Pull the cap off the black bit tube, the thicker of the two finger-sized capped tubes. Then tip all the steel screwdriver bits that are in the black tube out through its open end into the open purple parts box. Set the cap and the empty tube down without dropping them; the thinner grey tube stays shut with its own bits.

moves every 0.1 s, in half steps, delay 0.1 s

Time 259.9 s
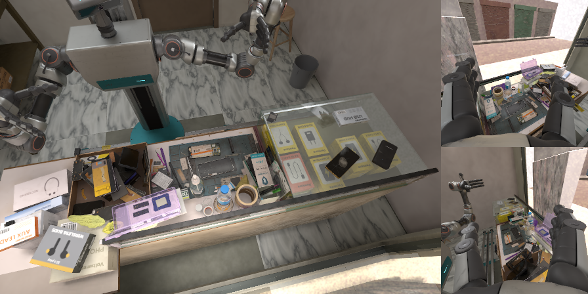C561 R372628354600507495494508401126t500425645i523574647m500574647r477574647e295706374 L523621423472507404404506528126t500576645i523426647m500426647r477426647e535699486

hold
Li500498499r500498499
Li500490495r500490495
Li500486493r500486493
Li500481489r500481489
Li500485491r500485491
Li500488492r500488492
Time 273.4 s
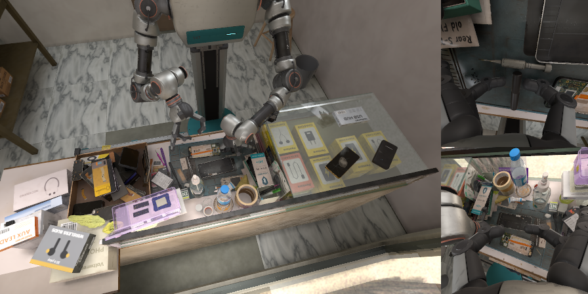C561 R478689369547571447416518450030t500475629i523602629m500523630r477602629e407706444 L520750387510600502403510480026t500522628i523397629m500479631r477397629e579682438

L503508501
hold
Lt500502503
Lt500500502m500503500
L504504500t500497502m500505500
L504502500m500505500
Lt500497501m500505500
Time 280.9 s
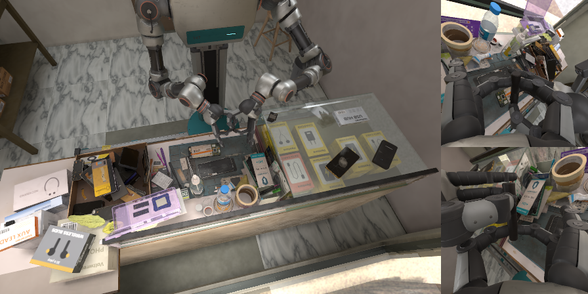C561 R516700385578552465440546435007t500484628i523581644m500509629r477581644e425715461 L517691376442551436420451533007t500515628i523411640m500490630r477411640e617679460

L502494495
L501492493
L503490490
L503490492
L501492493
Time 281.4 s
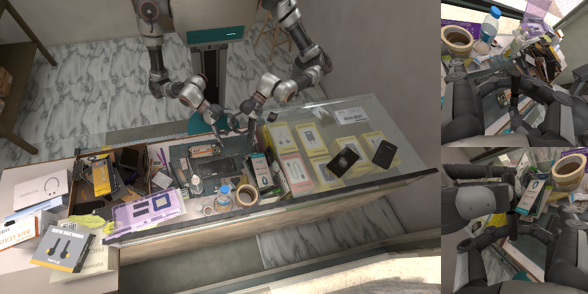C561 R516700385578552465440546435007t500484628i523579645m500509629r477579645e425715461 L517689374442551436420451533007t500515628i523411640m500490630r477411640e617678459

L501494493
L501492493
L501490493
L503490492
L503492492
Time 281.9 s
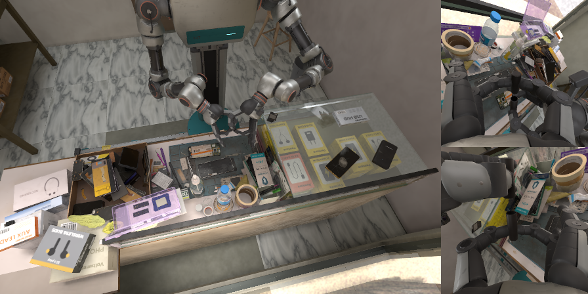C561 R516700385578552465440546435007t500484628i523579645m500509629r477579645e425715461 L518687373442551436420451533007t500515628i523411640m500490630r477411640e616677458

hold
hold
L500500500
hold
Li500495496m500523483r500495496
hold
Li500495496r500495496
Li500494496r500494496
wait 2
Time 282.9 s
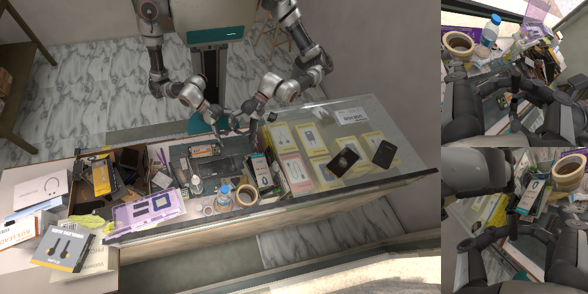C561 R516700385578552465440546435007t500484628i523579645m500509629r477579645e425715461 L518686372442551436420451533007t500515628i523408638m500490630r477408638e616676457

Li500495496r500495496
hold
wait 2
R490496502501500502500 L505492502
R476490504502500504500 L510486504
R452482505500502506500e462494487 L517492510506498493500
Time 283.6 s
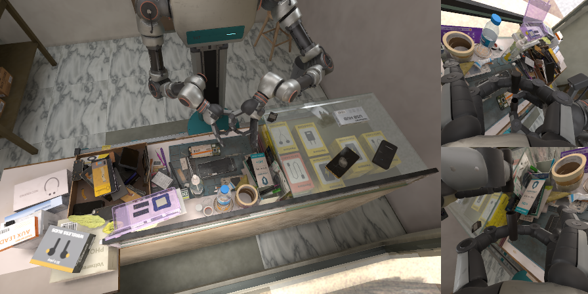C561 R516700385578552465440546435007t500484628i523578645m500509629r477578645e424715461 L518685372442551436420451533007t500515628i523405636m500490630r477405636e617676457

R431474500500502511500e448488478 L519504516513494488500
R417476478502500514500 L512524519520492485500
R414480453503500518500 L503544518523490482500
R416484437502500521500 L502552516525490481500
R419488429502500521500 L501552517525490481500
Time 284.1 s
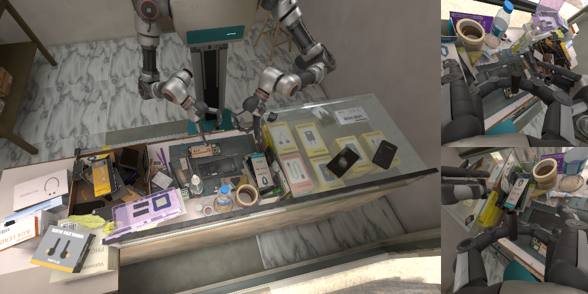C561 R497694381571561465434540436007t500484628i523578645m500509629r477578645e412711453 L522690376452565441413456522007t500515628i523405636m500490630r477405636e617673455

R420488427501502519500 L501552519524490479500
R421488429501502519500 L501554519526490479500
R421490429502500521500 L501552517527490480500
R420490427502502521500 L501552517525490481500
R423490428500502522500 L501554517524490479500
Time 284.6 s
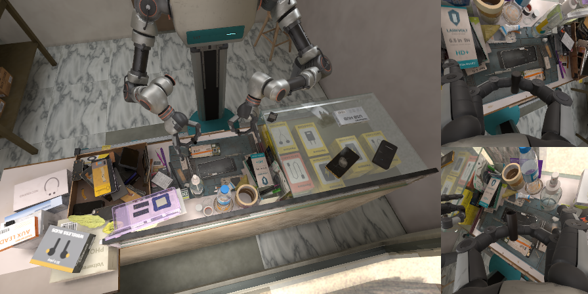C561 R474691361558574466428528437007t500484628i523578645m500509629r477578645e400700437 L523705382471584455405469505007t500515628i523405636m500490630r477405636e610673449

R424488430500502522500 L501552517524490479500
R424488432502502521500 L499552518525490481500
R424490432501502523500 L501554517525490481500
R427492433502502525500 L502560514525490481500
R429490432502502525500 L500564511525490481500
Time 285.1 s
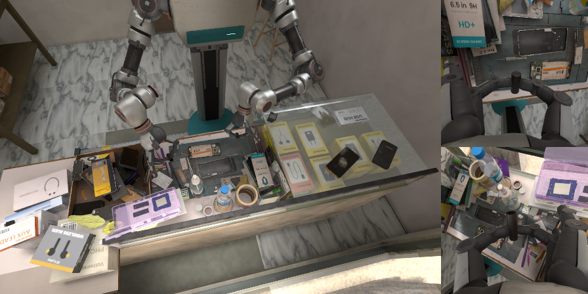C561 R453689342542584466423513438007t500484628i523578645m500509629r477578645e393687424 L524720387491596474401488490007t500515628i523405635m500490630r477405635e601675443

R428490435502502525500 L497568508523490482500
R428490435500502526500 L497570503523492482500
R428492435500502526500t500514493i500499500m500478484r500499500 L496570500521492483500
R430492434500502526500 L497566497516492487500
R430492434500502526500 L497558497511494491500
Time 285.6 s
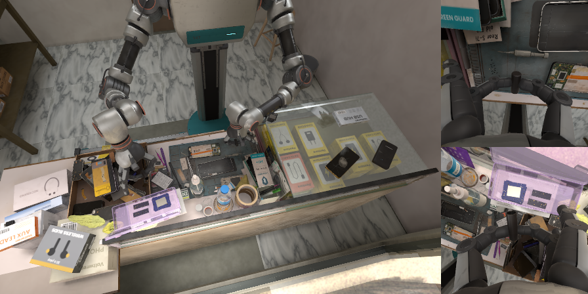C561 R432687324520592468421496439007t500484628i523578645m500509629r477578645e392672413 L524739389509600496402508481007t500515628i523405635m500490630r477405635e587678438

R432490435502502525500 L499546498508498493500
R439490441501502523500 L500530500e480514504
R446494448500502522500 L500518500e492512506
R461496464498502516500 L498510501
R478498477497500510500 L500504500
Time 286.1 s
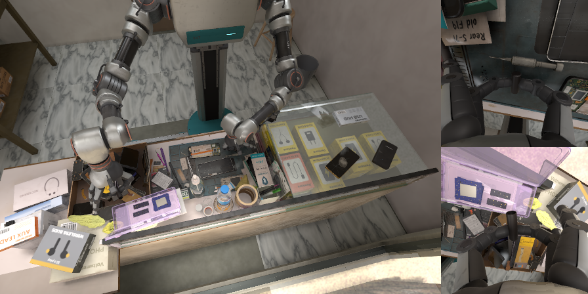C561 R414684307499595470422480440007t500484628i523577645m500509629r477577645e397658403 L523750389515599503403515480007t500515628i523405635m500490630r477405635e580681438

R492500490 L500502500500498500500
hold
R502500499
hold
R499502498501500502500 Lt500489494i500496497m500518488r500496497
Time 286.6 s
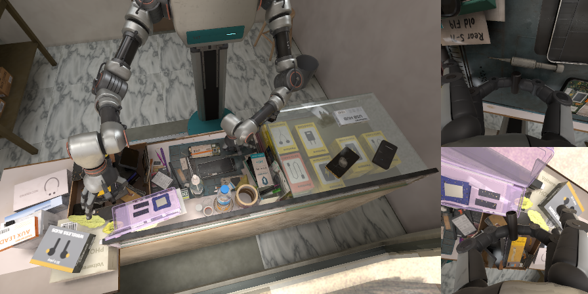C561 R411684304495595469423477440007t500484628i523577645m500509629r477577645e398656402 L523750389514599503403515479007t500515628i523404635m500490630r477404635e580681438

R499508498502500506500 L500502500t500496498i500499499m500507496r500499499
R497516497505498511500 Lt500501500i500501500m500501500r500501500
R491528495509494518500 Lt500502500m500499500
R487538490514490524500 Lt500502500i500502502r500502502
R487544488517488530500 Lt500503500i500502502m500499499r500502502
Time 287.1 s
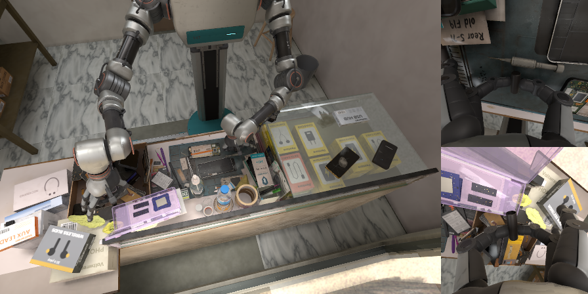C561 R409689303486596474428472436007t500484628i523577645m500509629r477577645e401655400 L523750389514599503403515479011t500516627i523405635m500487632r477405635e580681438

R485546491516488533500 Lt500507502i500501501m500494499r500501501
R487538490511486532500 L500502500t500509503i500496496m500491499r500496496
R490528491507482532500 Lt500510503i500492494m500493500r500492494
R495516493501478530500 L500496500t500510503m500497500
R497506493496474528500 L500490500t500509503i500493494r500493494
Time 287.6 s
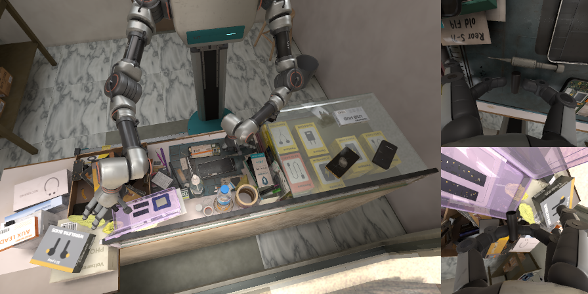C561 R405698301460589479451460423007t500484628i523577645m500509629r477577645e413653396 L523750389514599503403515479026t500523628i523403634m500479631r477403634e580681438

R498500494493472525500 L498476501
R498498494490472523500e457520517 L498458501t500500501
R500498496491472525500 L503432503491502499500t500495499i500496496r500496496
R498498496493472525500 L507410508483504501500t500494499
R500496494492472523500 L511400511477506501500t500495499
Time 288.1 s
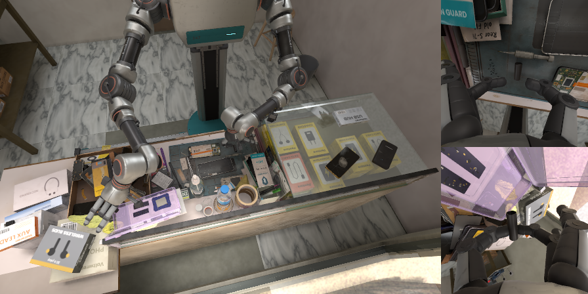C561 R404698299448577462481447417007t500484628i523577645m500509629r477577645e405658400 L524738389515599498403514479029t500526629i523401632m500479630r477401632e583678437

R500496494492472523500 L515396509475506502500t500497500e555448491
R498498496492472523500 L529398508474506500500e562442494
R498498496489472522500 L548406506474506500500
R500498496489470520500 L564418504475504502500
R502494495488470518500 L578426500475504502500
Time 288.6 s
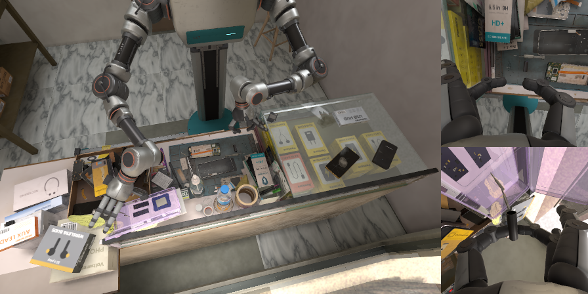C561 R404697297446562442515440422007t500484628i523577645m500509629r477577645e396661405 L532711391512595472402508482025t500522629i523401632m500479630r477401632e600665436

R502496495488470518500 L587434497474506500500
R502498495488468518500 L589440496474506500500
R502498495488468518500 L590444498477504501500
R501498497488468518500 L592444497477504501500
R501498497485468517500e460494523 L587446497476504499500
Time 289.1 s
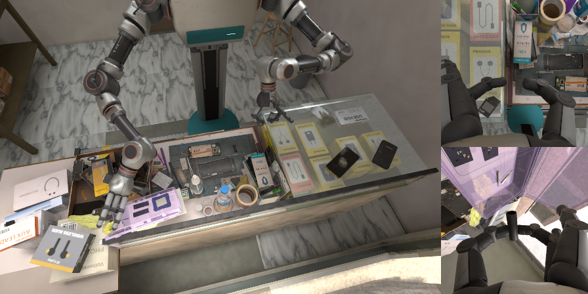C561 R405696295457545422547437438007t500484628i523577645m500509629r477577645e385663411 L556693390510586450401502485025t500522629i523401632m500479630r477401632e624654450

R503500497485468515500 L579450498478504500500
R500502496486468514500 L559462497483504501500
R500502496486468514500 L538478497489502500500
R500500496486468514500 L516490498
R500502496488470513500
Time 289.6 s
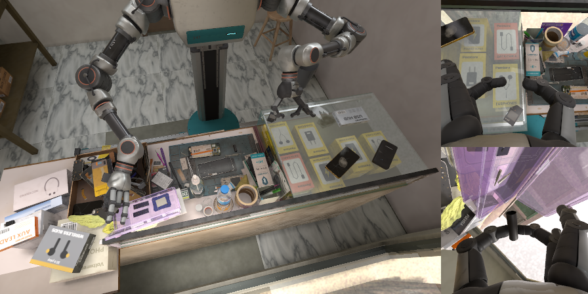C561 R406695294478529407571440464007t500484628i523577645m500509629r477577645e376662417 L572683389508577436401500488025t500522629i523401632m500479630r477401632e639647468

R501502497490478508500
R499502498495486504500
R502500499
R502498499498498501500
hold
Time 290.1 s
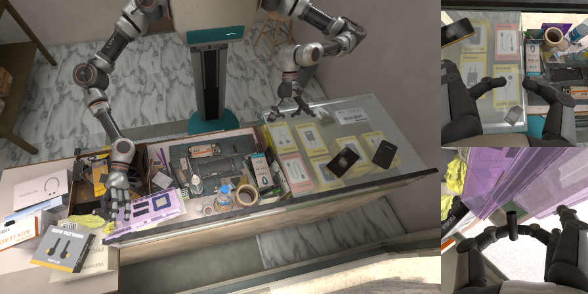C561 R407695293490523403579443479007t500484628i523577645m500509629r477577645e372662421 L572683389508577437401500488025t500522629i523401632m500479630r477401632e639646468

hold
Ri500507497r500507497
Ri500515492r500515492
Ri500515492r500515492
Ri500514491r500514491
Ri500513490r500513490
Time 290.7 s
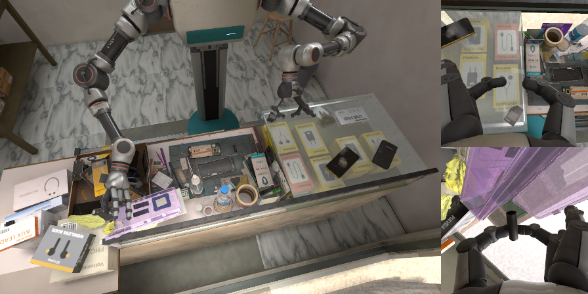C561 R407695293490522403579443479007t500484628i523590639m500509629r477590639e372662421 L572683389508577437401500488025t500522629i523401632m500479630r477401632e639646468

Ri500510492r500510492
hold
hold
hold
R503496501503502497500 Lt500506500m500494500
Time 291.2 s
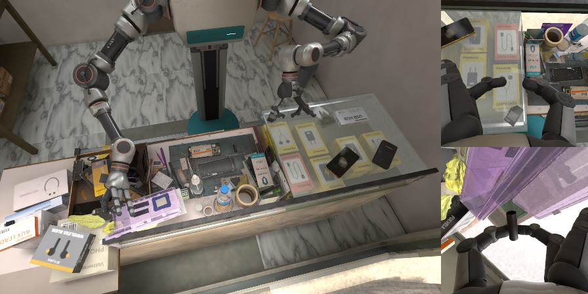C561 R407695293490522403579443479007t500484628i523604628m500509629r477604628e372662421 L572683389508577437401500488025t500522629i523401632m500479630r477401632e639646468

R505490502505504491500 Lt500512500m500488500
R510482503511506485500 Lt500515506m500484508
R512476504515508479500 Lt500516512m500482515
R518472506518512475500 Lt500518514m500482514
R518470508521512472500e497468486 Lt500519510m500485507
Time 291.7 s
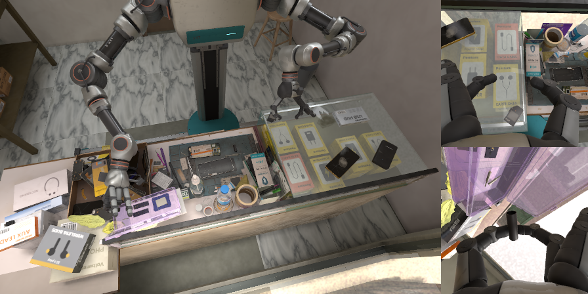C561 R410690294488534407567434467007t500484628i523604628m500509629r477604628e372658419 L572683389508577437401500488068t500542640i523401632m500456644r477401632e639646468

R522470511520512470500e498468486 Lt500519505m500484502
R526472515520512470500 Lt500518501m500483500
R538478525522512469500 Lt500519500m500482500
R548486537523512471500 Lt500514500m500485500
R557492550521514472500
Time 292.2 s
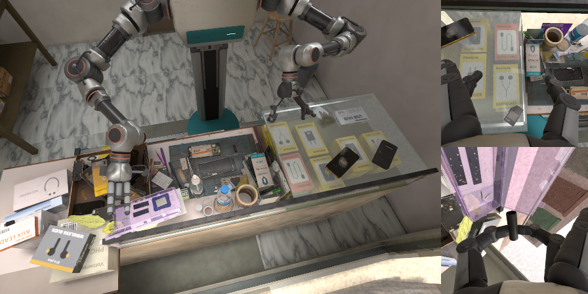C561 R417684299491553416545426449007t500484628i523604628m500509629r477604628e371653416 L572683389508577437401500488119t500568645i523401632m500432646r477401632e639646468

R566496561520514470500
R570498566520512470500e506496493 Lt500503499
R571500568521512472500
R571500568521512472500
R571502568522514469500 Lt500502500
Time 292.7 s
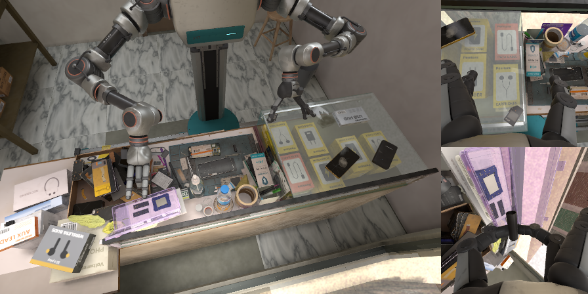C561 R438684319499571429515430430007t500484628i523604628m500509629r477604628e374653415 L572683389508577437401500488126t500574645i523401632m500426646r477401632e639646468

R573502567522514469500
R573504567520514470500e516510491
R571506568521516472500
R572512570520518475500
R573520572519520477500
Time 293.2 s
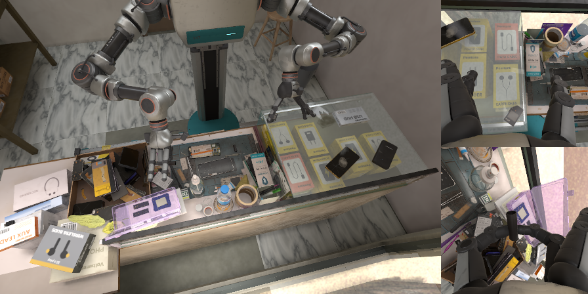C561 R456685336510581442489443419007t500484628i523604628m500509629r477604628e377655413 L572683389508577437401500488126t500576645i523401632m500426646r477401632e639647468

R573530574519524479500
R570536571519528483500e550536486
R567542570519530488500e557540487
R562548567519532492500e565544490
R560552566517534495500e569546493
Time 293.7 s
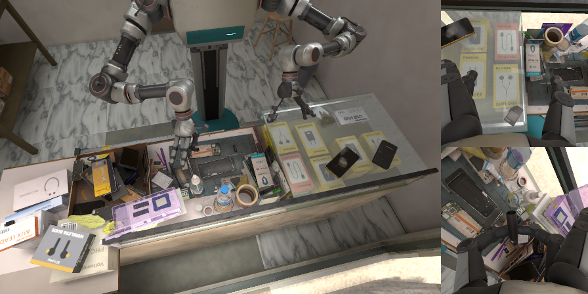C561 R475695357511588454459461417007t500484628i523604628m500509629r477604628e390666410 L572683389508577437401500488126t500576645i523401632m500426646r477401632e639647468

R559554564516534498500e573548498
R558554563516534498500e573548505
R559554564516534498500e570544508
R559554564516534496500e563526500
R556554563516534496500e560526504
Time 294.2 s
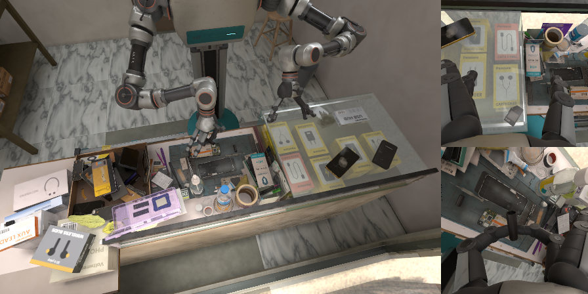C561 R491710375500594466433475430007t500484628i523604628m500509629r477604628e409678410 L572683389508577437401500488126t500576645i523401632m500426646r477401632e639646468

R556552563516534496500e565538516
R556554563516534498500e568544528
R556556563516534498500e566544534
R551562557516532498500
R545568546514532498500
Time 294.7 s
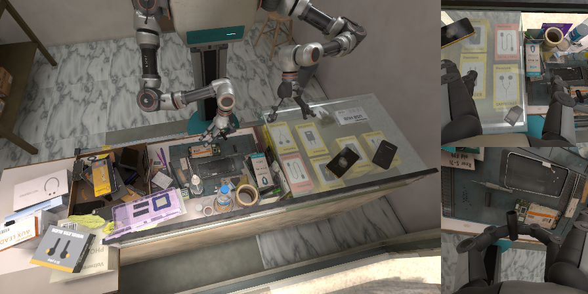C561 R507725392494598482413486453007t500484628i523604628m500509629r477604628e427688415 L572683389508577437401500488126t500576645i523401632m500426646r477401632e639647468

R532572530513530501500
R523576519513528501500
R515574511512524502500
R509568507509518501500
R506548504504510500500
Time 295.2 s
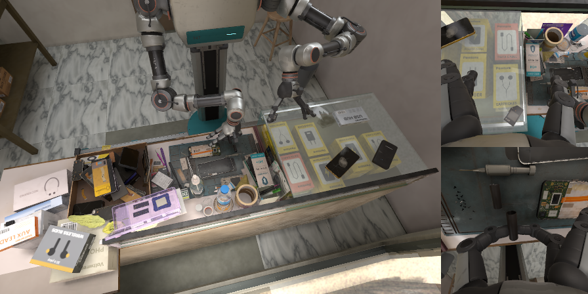C561 R514747399490599497403489477007t500484628i523604628m500509629r477604628e439698426 L572683389508577437401500488126t500576645i523401632m500426646r477401632e639647468

R502526499500504500500
R500512500
R498508501
hold
Ri500501499r500501499
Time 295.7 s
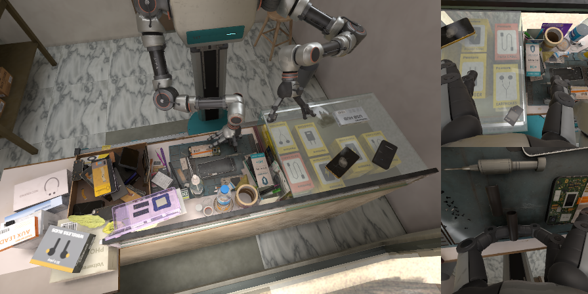C561 R515751399490599497403490479007t500485627i523604628m500510629r477604628e440699428 L572682389508577437401500488126t500576645i523401632m500426646r477401632e639647468

hold
hold
R498504501t500507497m500487493
R498502501t500500501i500499500m500499500r500499500
Rt500499500m500500499
Rt500498500i500501500m500500499r500501500
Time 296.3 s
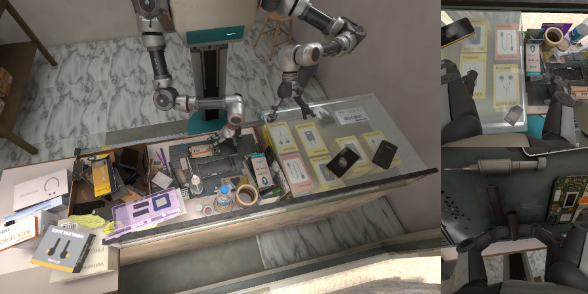C561 R515751399490599497403490479008t500485627i523603628m500511631r477603628e439699428 L572683389508577437401500488126t500576645i523401632m500426646r477401632e639647468

Rt500497500m500500499
R500500500t500496501m500501499
R500500500t500491501i500501499m500509499r500501499
Rt500490502m500510499
R500496500t500490502m500507500
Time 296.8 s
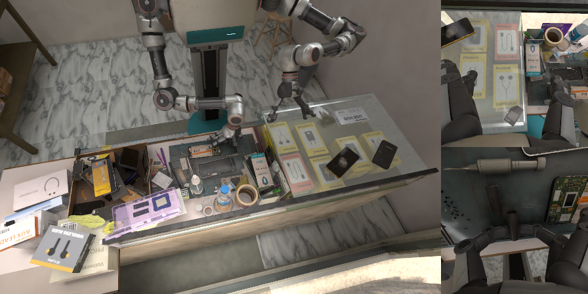C561 R514751399490599498403490479016t500481627i523603628m500515630r477603628e439699428 L572683389508577437401500488126t500576645i523401632m500426646r477401632e639647468

R500488500t500491503m500502501
R500474500
R497462499499498498500t500502501
R491450495493490494500t500506500
R485444489485482489500
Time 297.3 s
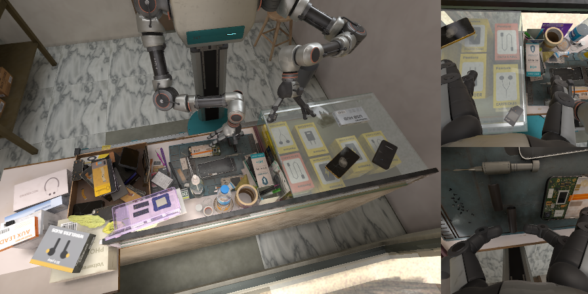C561 R514745400491600497403490478032t500471629i523603629m500521631r477603629e439699427 L572683389508577437401500488126t500576645i523401632m500426646r477401632e639647468

R479446487481476486500
R478452488481474484500e437488485
R478454488480474482500e433484484
R477454486478474483500
R477454486478474483500
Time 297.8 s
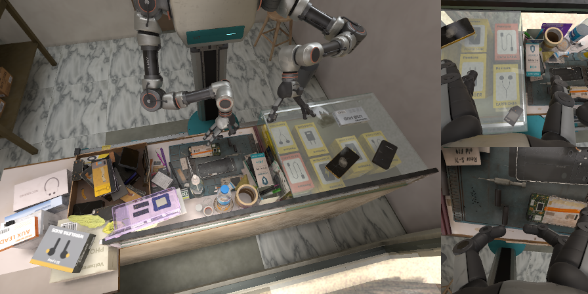C561 R509731396507598479409498459026t500477629i523603629m500521631r477603629e424696423 L572683389508577437401500488126t500576645i523401632m500426646r477401632e639647468

R477454486480474482500
R479454485481474484500
R479454485481474484500
R479458487481474484500e432476502
R480462489482478483500e436476502
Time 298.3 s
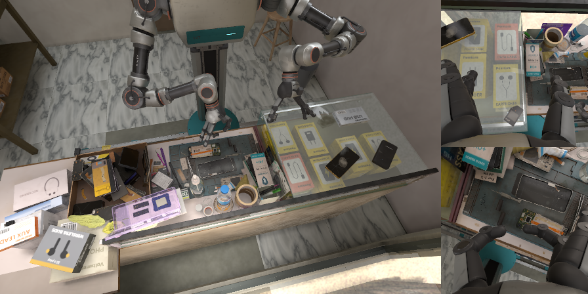C561 R504718392529589465422501437026t500477629i523603629m500521631r477603629e407691422 L572683389508577437401500488126t500576645i523401632m500426646r477401632e639647468

R485472491487484488500
R491482495491490493500
R497490497
hold
hold
